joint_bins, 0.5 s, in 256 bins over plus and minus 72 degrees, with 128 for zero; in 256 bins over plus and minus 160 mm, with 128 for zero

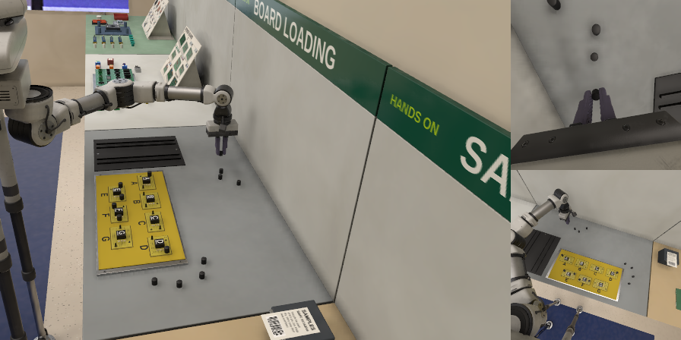R joints -48 91 87 70 91 93 68, 857 139 912, 1 1 -100, -100 0 -1, 14. Torso joints 626. Base. Camera 439 -1419 1729, 30 82 -48, 95 -29 9

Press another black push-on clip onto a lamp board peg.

108 126 124 178 126 132 98 1 133 128 128 128
